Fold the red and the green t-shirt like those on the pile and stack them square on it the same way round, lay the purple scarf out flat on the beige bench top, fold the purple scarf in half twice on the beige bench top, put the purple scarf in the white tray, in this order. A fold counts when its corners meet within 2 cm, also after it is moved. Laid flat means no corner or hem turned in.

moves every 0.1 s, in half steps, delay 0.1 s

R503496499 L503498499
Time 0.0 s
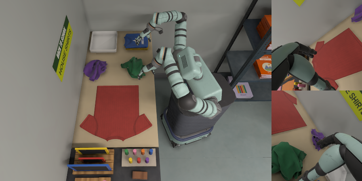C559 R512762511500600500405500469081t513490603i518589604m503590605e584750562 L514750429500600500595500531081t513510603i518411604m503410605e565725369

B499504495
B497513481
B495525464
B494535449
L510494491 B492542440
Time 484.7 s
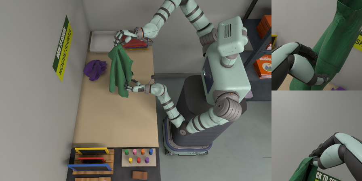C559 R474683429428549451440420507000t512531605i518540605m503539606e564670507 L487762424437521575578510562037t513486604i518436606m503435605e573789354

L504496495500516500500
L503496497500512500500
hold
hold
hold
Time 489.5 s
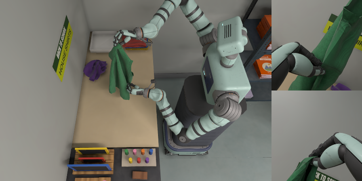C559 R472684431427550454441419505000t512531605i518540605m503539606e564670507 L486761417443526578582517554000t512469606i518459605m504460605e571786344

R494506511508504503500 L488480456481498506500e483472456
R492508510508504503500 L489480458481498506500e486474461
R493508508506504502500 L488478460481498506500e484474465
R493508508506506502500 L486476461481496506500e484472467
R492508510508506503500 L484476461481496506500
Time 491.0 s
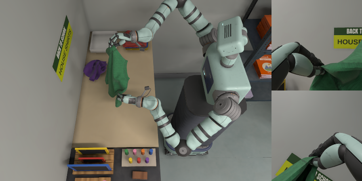C559 R465693437421553469445416498000t512532605i518540605m503539606e560673505 L474747391434547559575550544000t512469606i518459605m504460605e562766321

hold
hold
R502496501 L501498503
R501496503 L503498503
hold
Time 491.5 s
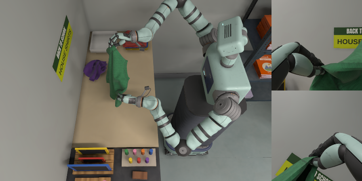C559 R465693437421553469445416498000t512532605i518540605m503539606e560673505 L474747392434546559575550544000t512469606i518459605m504460605e562766321

R504496501
hold
hold
hold
hold
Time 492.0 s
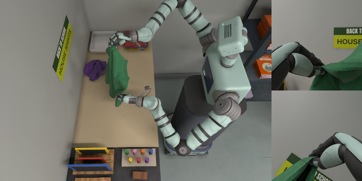C559 R465693437421553469445416498000t512532605i518540605m503539606e560673506 L474747392434546559575550544000t512469606i518459605m504460605e562766321

hold
hold
hold
hold
hold
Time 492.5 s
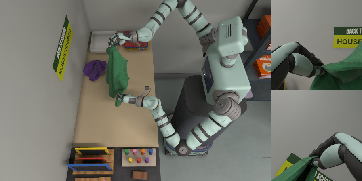C559 R465693437421553469445416498000t512532605i518540605m503539606e560673506 L474747392434546559575550544000t512469606i518459605m504460605e562766321

hold
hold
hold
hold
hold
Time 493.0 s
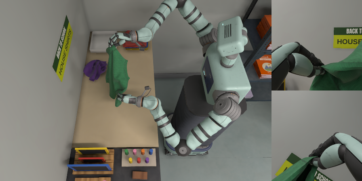C559 R465693437421553469445416498000t512532605i518540605m503539606e560673506 L474747392434546559575550544000t512469606i518459605m504460605e562766321

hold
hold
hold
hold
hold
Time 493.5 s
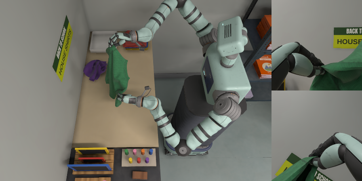C559 R465693437421553469445416498000t512532605i518540605m503539606e560673506 L474747392434546559575550544000t512469606i518459605m504460605e562766321

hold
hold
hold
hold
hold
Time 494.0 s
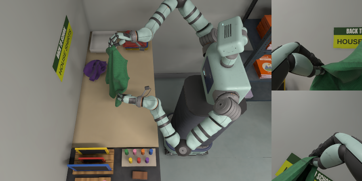C559 R465693437421553469445416498000t512532605i518540605m503539606e560673506 L474747392434546559575550544000t512469606i518459605m504460605e562766321

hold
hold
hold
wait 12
R497502503502502501500 L494490492493500502500
R490506505504504501500e494500487 L487482483486500504500
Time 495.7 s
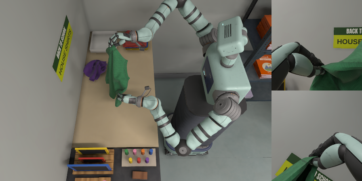C559 R465693437421553469445416498000t512532605i518540605m503539606e560673506 L474747392434546559575550544000t512469606i518459605m504460605e562766321

R485512507506504502500 L479476474481498506500
R482514509508504503500 L475472468478496509500
R478514509508504503500 L472470469476496509500
R478516509508506503500 L472470471474496508500
R477516511508506503500 L471470473476498509500
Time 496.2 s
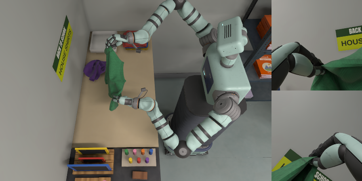C559 R459697439419553475447416495000t511532605i518540605m503539606e557675503 L467742385430552548570561536000t512469606i518459605m504460605e558758317

R478516509508504503500 L470470477476498509500m500506497
R476514509508504503500 L469470479474496508500e483458494
R476514509508506503500 L468472481476496509500e484458499
R475516506508506503500 L468472483476496509500
R474516508508504503500e481514476 L469470485476498509500
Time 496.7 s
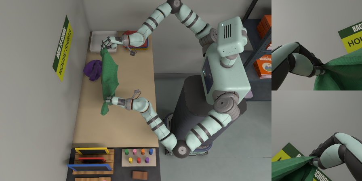C559 R451703442416553484448415491000t511532605i518540605m503539606e552679499 L457734377424556532564575520000t512469606i518459605m503460605e554745315

R474516508508504503500 L468472489478498507500
R475514506506504502500 L466470488480498508500
R473516506506504502500 L463472490480498508500
R470516507506504502500 L463472492481496506500
R470516507506504502500 L463472492481496506500
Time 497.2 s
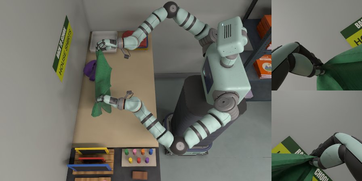C559 R443708444415552490449415487000t511532605i518540605m503539606e549683495 L447728373420556520558581506000t512469606i518459605m503461605e550738317

R471516505506504502500 L464472494481498506500
R470516507506504502500e482526473 L462472493481498506500
R468514506506504502500e479528468 L462470493480498508500
R467514504506504502500e479534468 L461472497480498508500
R470514502505504504500e478542471 L460474499481498506500
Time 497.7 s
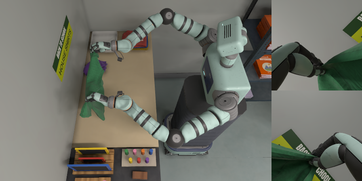C559 R433713445414551496450415485000t511532605i518540605m503539606e544689488 L435721371416554507553584492000t512469606i518459605m503461605e545730324

R478512503505504504500e481542481 L468478500485498506500
R484506503 L481482500490498505500
R495502502502500501500 L495490502
hold
L506494500500500500500
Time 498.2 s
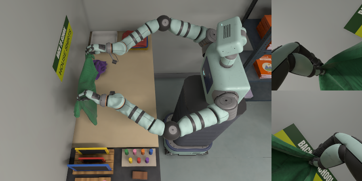C559 R427717446413550500451415482000t511532605i518540605m503539606e540696484 L427717370414550500550585483000t512469606i518459605m503461605e541726331

hold
hold
L502498501
hold
R504496501
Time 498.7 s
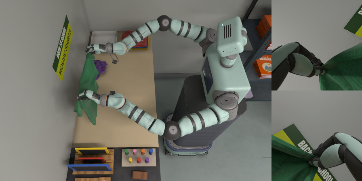C559 R427717446413550500451415482000t511532605i518540605m503539606e540697484 L427716370414550500550585483000t512469606i518459605m503461605e541725331

hold
hold
hold
hold
hold
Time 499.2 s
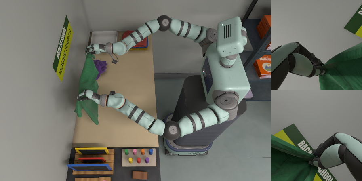C559 R427716446413550500451415482000t511532605i518540605m503539606e540696484 L427716370414550500550585483000t512469606i518459605m503461605e541726331

hold
hold
hold
hold
hold
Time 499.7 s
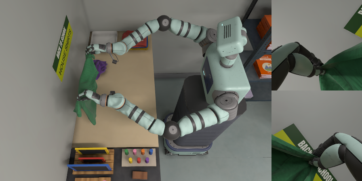C559 R427717446413550500451415482000t511532605i518540605m503539606e540697484 L427716370414550500550585483000t512469606i518459605m503461605e541726331

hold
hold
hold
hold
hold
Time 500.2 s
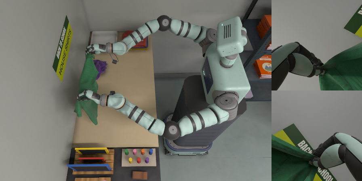C559 R427717446413550500451415482000t511532605i518540605m503539606e540697484 L427716370414550500550585483000t512469606i518459605m503461605e541726331

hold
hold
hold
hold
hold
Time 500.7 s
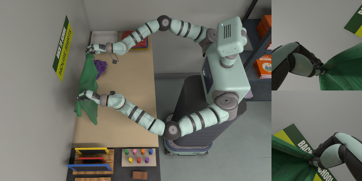C559 R427717446413550500451415482000t511532605i518540605m503539606e540697484 L427716370414550500550585483000t512469606i518459605m503461605e541726331

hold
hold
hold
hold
R508510503 L509510499
R513524505 L513524498497500501500
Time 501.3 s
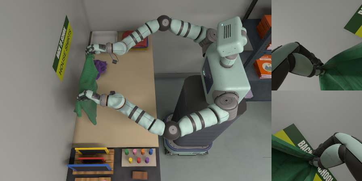C559 R427717446413550500451415482000t511532605i518540605m503539606e540697484 L427716370414550500550585483000t512469606i518459605m503461605e541726331

R517536506502498501500 L516536497
R519544506504496499500 L520544496496502501500e509528486
R521546505 L524548498
R524544504502498501500 L525548500496502499500
R527546503504498499500e497518509 L523548500496502499500
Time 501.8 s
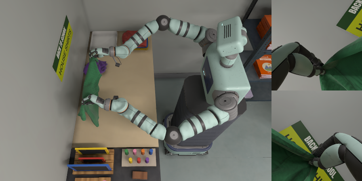C559 R431727447414550500451415480000t511532605i518540605m503539606e540700489 L431728369413550499549585480000t512469606i518459605m503461605e544733326

R527548503506496496500e497514508 L523546500494504498500
R525546500506496496500e497516508 L527546501493504496500
R527544501507496498500e499518510 L529544501495504496500
R532542500506496496500e497516509 L532542500495504496500
R534540501506496496500e501510511 L532538500495504496500
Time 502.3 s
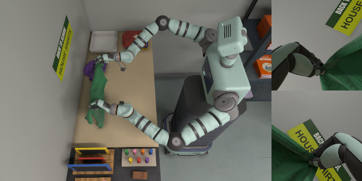C559 R438743447415552499450418473000t511532605i518540605m503539606e540705495 L439743369415552499551582474000t512469606i518459605m503461605e549742320

R537536502505498498500 L535536501494504498500
R540534501503498497500 L540536501494502498500
R542532502503498497500 L542532500497502497500
R544532502505496498500 L544530500497504497500
R546532501505496498500e502508511 L546530503494504498500e520512479
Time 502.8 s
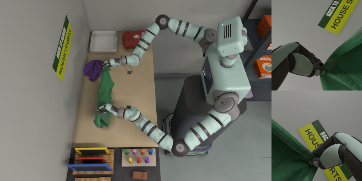C559 R448753447416555500448421469000t511532605i518540605m503539606e541707500 L449754369416555499552579469000t512469606i518459605m503461605e556748314

R546530501503498497500e503506510 L546528501494502498500e522510478
R546530501503498497500e502508511 L546530501497502497500e524514481
R546528501505496498500e502510511 L546530501497504497500
R546530501e502512511 L546530501496504499500
R546530501503498497500 L546530501496502499500
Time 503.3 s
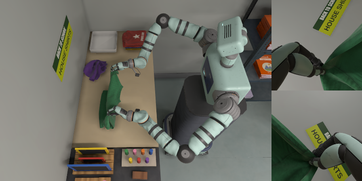C559 R459762447418557499447423464000t511532605i518540605m503539606e542708503 L460762369418557499553577465000t512469606i518459605m503461605e561751309

R546532501505496498500 L544532500495502496500
R544530500505496498500 L544528500495504496500
R544532502503498497500 L544530502497504497500
R544532500503498497500e500518506 L544532502496502499500
R544532500505496498500e499516502 L544532500496502499500
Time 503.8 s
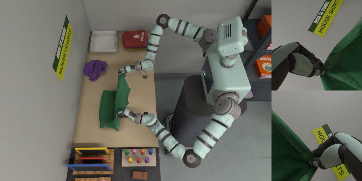C559 R472771447419559500446426460000t511532605i518540605m503539606e543712507 L472771369419559500554574460000t512469606i518459605m503461605e569755304

R544530500e499518502 L544532500497504497500
R544530500503498499500 L544530500495504496500
R544534500505496498500 L544532500e521508488
R544530502505496498500 L542530500496502499500e522508491
R542530502503498497500 L542530502494504498500
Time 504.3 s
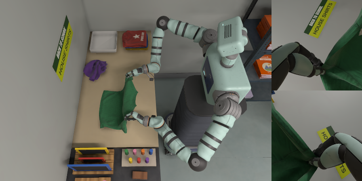C559 R484781447420560499446428456000t511532605i518540605m503539606e543718509 L484781369420560499555572457000t512469606i518459605m503461605e576759301

R534524501503498497500 L534522501
R523516500 L523516500
R513506500 L513506500
hold
L501498503499500497500
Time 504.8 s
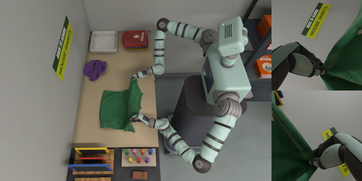C559 R491787447421562500446430453000t511532605i518540605m503539606e544722510 L491787369421561499554570454000t512469606i518459605m503461605e581761299

hold
hold
hold
hold
hold
hold
L502496501
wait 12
R512502502502498501500 L513500500
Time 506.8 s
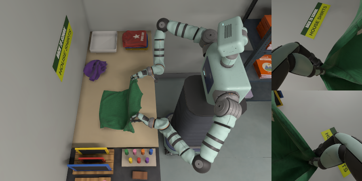C559 R491787447421562500446430453000t511532605i518540605m503539606e544722510 L491787369421562499555569454000t512469606i518459605m503461605e581761299

R525506502504496499500 L525506500
R534510501507494498500 L534510499501502498500
R540512501510492497500e508512513 L540512501
R542514502510492497500 L542514502501500498500
R542514502510492497500 L542514502501500498500e520504492
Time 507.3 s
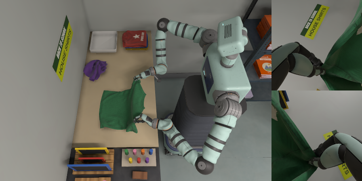C559 R498790448422563500447434447000t511532605i518540605m503539606e545724513 L498790369422563500555569453000t512469606i518459605m503461605e586762298

R542514502510492497500 L540514501501500498500
R540514501510492497500 L540514501501500496500
R540512501510492497500 L540514499
R542512500509492499500e499504497 L540514499501498498500
R542512500509492499500e498504495 L542514502503498497500
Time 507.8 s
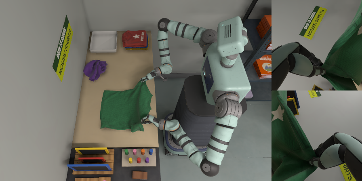C559 R508794448424565500449441438000t511532605i518540605m503539606e546726515 L509795369424565500557568454000t512469606i518459605m503461605e592764296

R538512500510492497500e499504497 L540514501503498497500
R531510502508494496500e503506503 L532510500
R521506501505496498500e504508506 L521506501501498498500
R513502500 L512502502
hold
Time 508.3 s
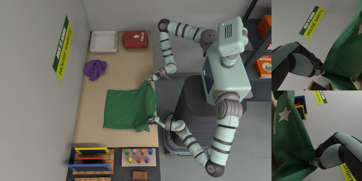C559 R518798448426567500452447430000t511532605i518540605m503539606e547728515 L518799369425567500560567457000t512469606i518459605m503461605e599766295

hold
hold
hold
L502496501
hold
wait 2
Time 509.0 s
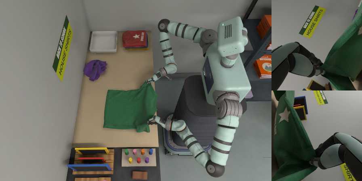C559 R518798448426567500452447430000t511532605i518540605m503539606e547728515 L518799369425567500560567457000t512469606i518459605m503461605e599766295

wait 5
R505502510 L502498511
R509508522e514510520 L503498522
R511514529e523518531 L503498528
R512518532e528522535 L504498533502498501500
R511520529e527522532 L504500531503498499500
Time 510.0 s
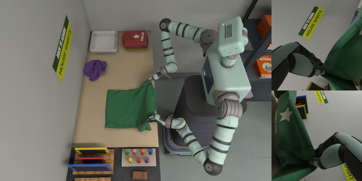C559 R519801452426567500452447430000t511532605i518540605m503539606e550730519 L518799374425567500560567457000t512469606i518459605m503461605e598769298

R511522523 L504500525
R509522516 L505500516
R506522508 L505502510502498501500
R504524501497502501500 L506504502
R504526495496504501500 L506504496503498499500
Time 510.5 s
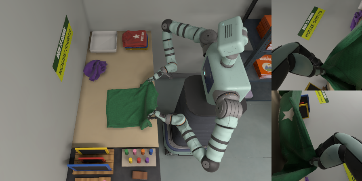C559 R521807457425567500452446430000t511532605i518540605m503539606e554736524 L519800379426567500561568459000t512469606i518459605m503461605e597775303

R505528487496504501500 L505506491504498499500
R503528480495504502500e496542480 L506508487504498501500e506496494
R502530475495504502500e496544475 L508508482502498501500
R502532475495504502500e500546475 L507508479502496501500
R504528476493506502500e503544478 L509510480502496501500
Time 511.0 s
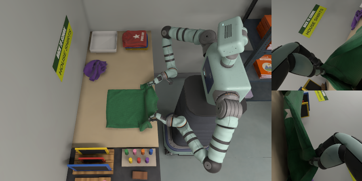C559 R521816452424565499450442435000t511532605i518540605m503539606e554747520 L521803376426567500562569462000t512469606i518459605m503461605e599774301

R503524478493506502500 L510512482503498499500
R503520484495504502500 L510514484503498499500
R503514491495504502500 L508514488504498501500
R506510496492508499500 L511516491503496503500
R509506499487510500500 L515520493503496503500
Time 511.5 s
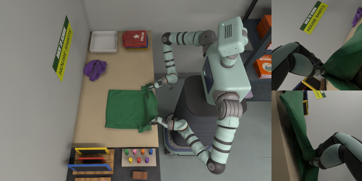C559 R522823448423564500448438442000t511532605i518540605m503539606e556757515 L523807372426567500563570466000t512469606i518459605m503461605e603774300

R515504501485510501500 L519524494505496504500
R519504500487512500500 L520526496505496504500
R521502501487512500500 L520528496503496503500
R521500501485512501500 L520530498504496501500
R518500502487510500500e520522498 L517528499504496501500
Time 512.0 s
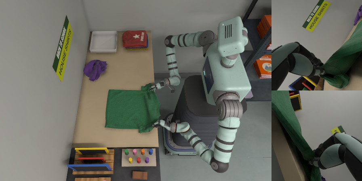C559 R526824448423564499442430458000t511532605i518540605m503539606e564767516 L528816370424564500562573472000t512469606i518459605m503461605e611779303

R518500502489510501500e515518499 L516528501
R518498502489510501500 L516528501503498499500
R520498503489510501500 L516526501504498499500e506510508
R516498501491506501500 L512520502
R512498502494504500500 L508512501500498500500
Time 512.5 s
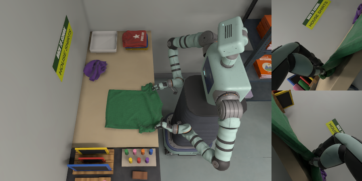C559 R531825448423564500439427470000t511532605i518540605m503539606e568771516 L531823370423564500562574475000t512469606i518459605m503461605e613781305

L506506500
hold
hold
hold
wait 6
L497486501497504501500
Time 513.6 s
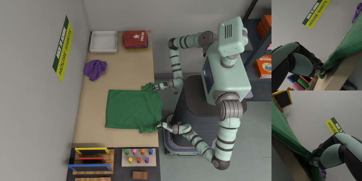C559 R532825448424564499438427472000t511532605i518540605m503539606e569772516 L532825370424564499563574476000t512469606i518459605m503461605e614782306

L494476500493508502500
L491470501489510501500
L487464502487510500500
L485460501485512499500
L485460499485512499500
